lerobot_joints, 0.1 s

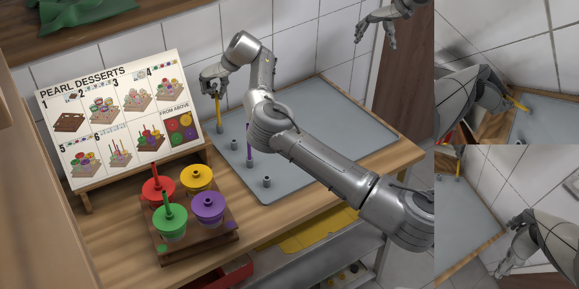R joints 74 68 -41 86 -97 80 -167, 675 -273 246, 0 0 -100, 94 34 0, 104, tips 9 -10 133, 25 112 135, 6 113 135, -11 113 131. L joints 95 39 -87 61 68 -80 85, 865 243 168, 0 0 -100, -76 -65 0, 1, tips 16 -37 135, 17 -61 136, 7 -47 79, -11 -44 70. Torso joints 576. Base. Camera -228 864 1112, 64 -36 -68, -55 -83 -8
{"right_j1.pos": 73.7, "right_j2.pos": 68.4, "right_j3.pos": -40.8, "right_j4.pos": 86.1, "right_j5.pos": -96.8, "right_j6.pos": 80.0, "right_j7.pos": -166.9, "right_grip.pos": 100, "right_thumb_x.pos": 8.8, "right_thumb_y.pos": -10.0, "right_thumb_z.pos": 133.1, "right_index_x.pos": 24.9, "right_index_y.pos": 112.2, "right_index_z.pos": 134.9, "right_middle_x.pos": 6.5, "right_middle_y.pos": 112.7, "right_middle_z.pos": 135.3, "right_ring_x.pos": -11.3, "right_ring_y.pos": 113.1, "right_ring_z.pos": 131.3, "left_j1.pos": 95.3, "left_j2.pos": 39.3, "left_j3.pos": -87.5, "left_j4.pos": 60.9, "left_j5.pos": 68.2, "left_j6.pos": -80.0, "left_j7.pos": 84.7, "left_grip.pos": 1, "left_thumb_x.pos": 16.3, "left_thumb_y.pos": -37.1, "left_thumb_z.pos": 134.8, "left_index_x.pos": 17.2, "left_index_y.pos": -60.5, "left_index_z.pos": 136.0, "left_middle_x.pos": 6.9, "left_middle_y.pos": -47.3, "left_middle_z.pos": 79.1, "left_ring_x.pos": -10.7, "left_ring_y.pos": -43.6, "left_ring_z.pos": 70.1, "t1.pos": 575.8, "forward.pos": 0.0, "left.pos": 0.0, "turn_left.pos": 0.0}

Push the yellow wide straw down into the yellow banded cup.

{"right_j1.pos": 73.7, "right_j2.pos": 68.4, "right_j3.pos": -40.8, "right_j4.pos": 86.1, "right_j5.pos": -96.8, "right_j6.pos": 80.0, "right_j7.pos": -166.9, "right_grip.pos": 100, "right_thumb_x.pos": 8.8, "right_thumb_y.pos": -9.9, "right_thumb_z.pos": 133.1, "right_index_x.pos": 24.9, "right_index_y.pos": 112.2, "right_index_z.pos": 134.9, "right_middle_x.pos": 6.5, "right_middle_y.pos": 112.7, "right_middle_z.pos": 135.4, "right_ring_x.pos": -11.4, "right_ring_y.pos": 113.0, "right_ring_z.pos": 131.4, "left_j1.pos": 96.0, "left_j2.pos": 39.4, "left_j3.pos": -87.1, "left_j4.pos": 60.6, "left_j5.pos": 68.5, "left_j6.pos": -80.7, "left_j7.pos": 84.1, "left_grip.pos": 0, "left_thumb_x.pos": 17.2, "left_thumb_y.pos": -47.7, "left_thumb_z.pos": 131.2, "left_index_x.pos": 18.4, "left_index_y.pos": -51.6, "left_index_z.pos": 133.0, "left_middle_x.pos": 6.9, "left_middle_y.pos": -47.3, "left_middle_z.pos": 75.1, "left_ring_x.pos": -10.7, "left_ring_y.pos": -43.6, "left_ring_z.pos": 67.9, "t1.pos": 575.8, "forward.pos": 0.0, "left.pos": 0.1, "turn_left.pos": 0.0}
